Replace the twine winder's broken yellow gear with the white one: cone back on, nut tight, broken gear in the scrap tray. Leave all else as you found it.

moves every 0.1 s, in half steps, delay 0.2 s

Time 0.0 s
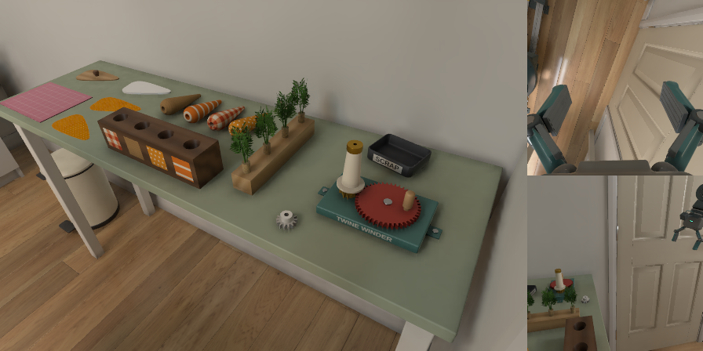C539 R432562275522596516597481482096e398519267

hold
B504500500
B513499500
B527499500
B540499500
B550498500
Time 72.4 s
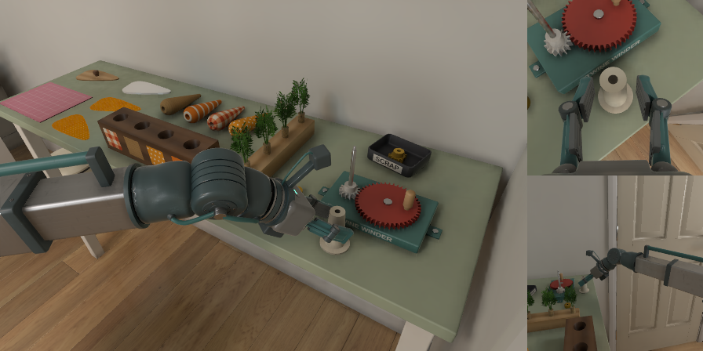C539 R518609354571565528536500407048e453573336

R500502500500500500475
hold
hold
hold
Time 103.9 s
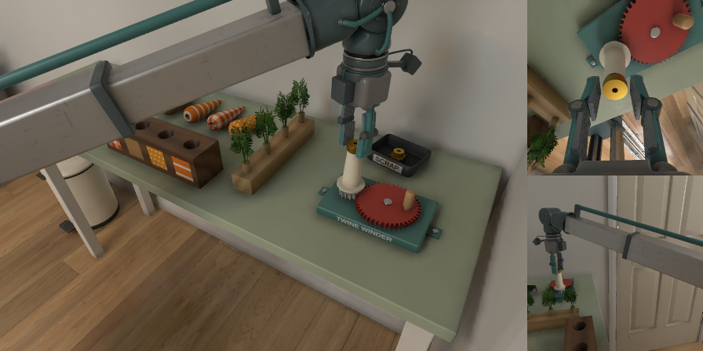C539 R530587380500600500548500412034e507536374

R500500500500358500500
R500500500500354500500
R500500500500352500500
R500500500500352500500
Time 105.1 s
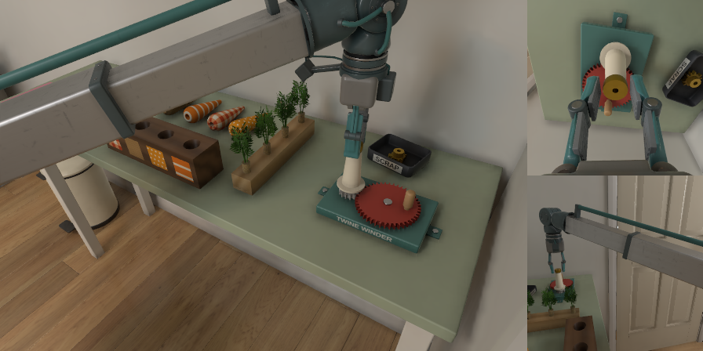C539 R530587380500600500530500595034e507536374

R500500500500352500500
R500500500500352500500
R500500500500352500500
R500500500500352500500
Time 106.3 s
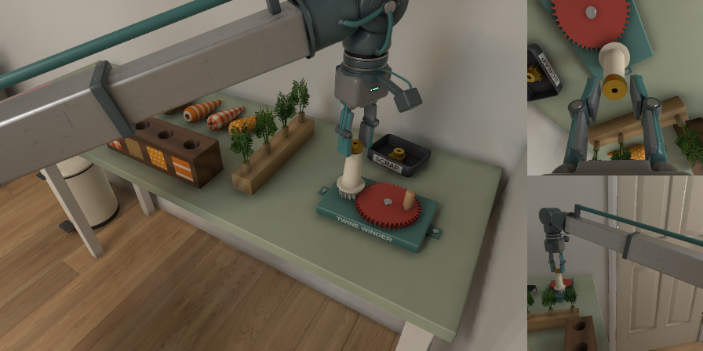C539 R530587380500600500419500441034e507536374

R500500500500376500500
R500500500500422500500
R500500500500462500500
hold
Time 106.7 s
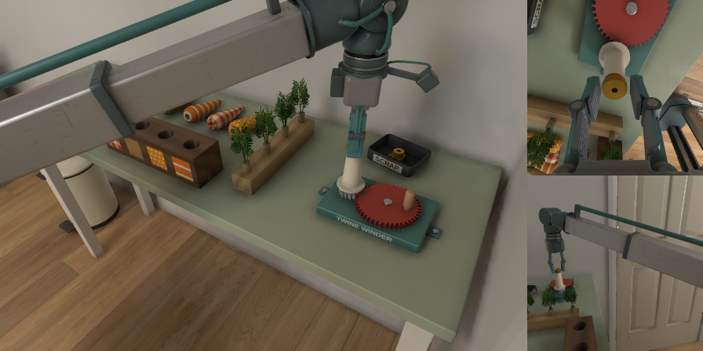C539 R530587380500600500486500401034e507536374

R500500500500496500488
hold
hold
hold
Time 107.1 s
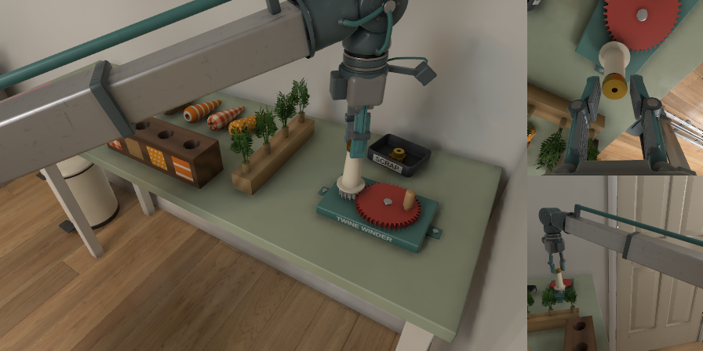C539 R530587380500600500503500400034e507536374

hold
R500500500
R500500500500526500500
R500500500500570500494
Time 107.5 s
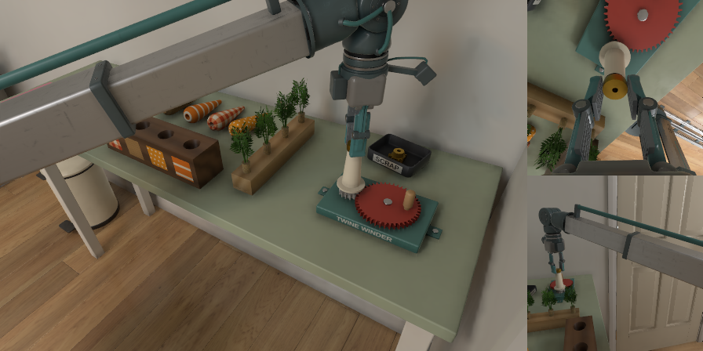C539 R530587380500600500503500400027e507536374

R500500500500610500500
R500500500500634500500
R500500500500644500500
R500500500500648500500
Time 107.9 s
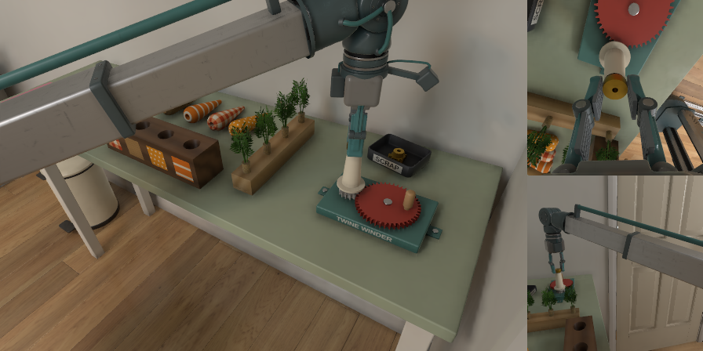C539 R530587380500600500473500404027e507536374

R500500500500648500500
R500500500500648500500
R500500500500648500500
R500500500500648500500
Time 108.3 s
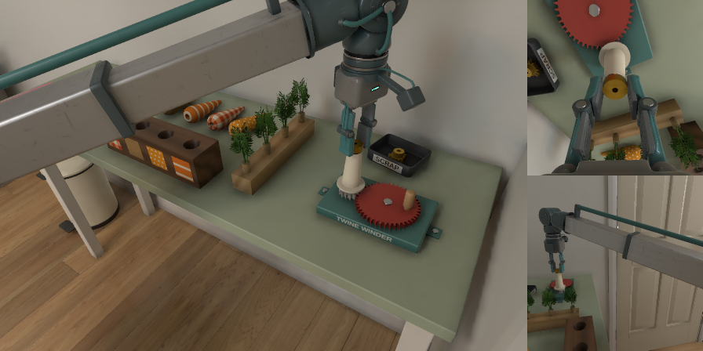C539 R530587381500600500411500454027e507536374

R500500500500648500500
R500500500500648500500
R500500500500648500500
R500500500500648500500
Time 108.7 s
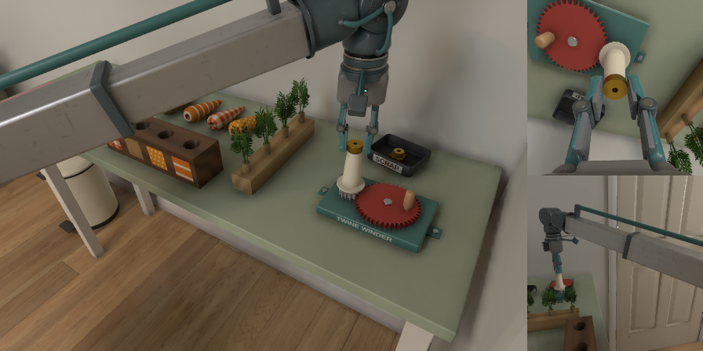C539 R531587381500600500406500534027e507536374

R500500500500648500500
R500500500500648500500
R500500500500648500500
R500500500500648500500
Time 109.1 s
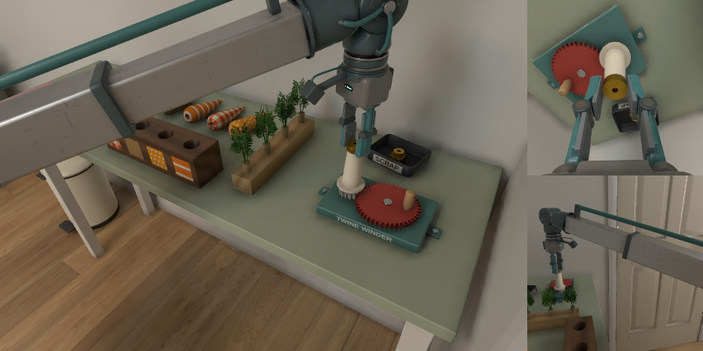C539 R531587380500600500462500593027e507536374

R500500500500648500500
R500500500500648500500
R500500500500648500500
R500500500500648500500
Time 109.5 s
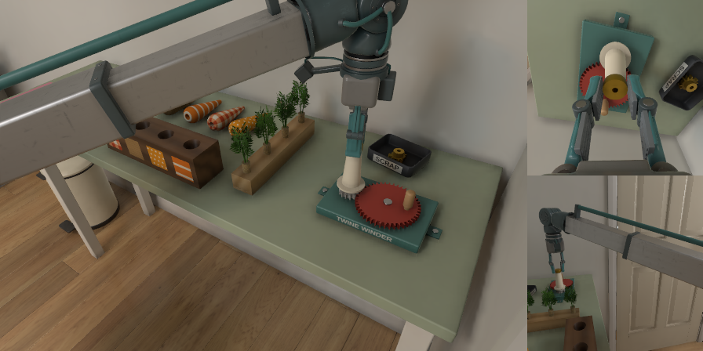C539 R531587380500600500543500590027e507536374

R500500500500648500500
R500502500500648500500
R500502500500648500500
R500502500500648500500
